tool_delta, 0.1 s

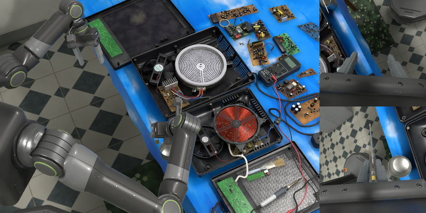R -40 1562 923, -47 82 32, 88 43 20, 14. L -271 1486 1187, 23 92 -33, -95 29 13, 68. Camera 1699, -1 83 55, 100 2 0

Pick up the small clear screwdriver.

R540474516509497511487 L507488507519515491486
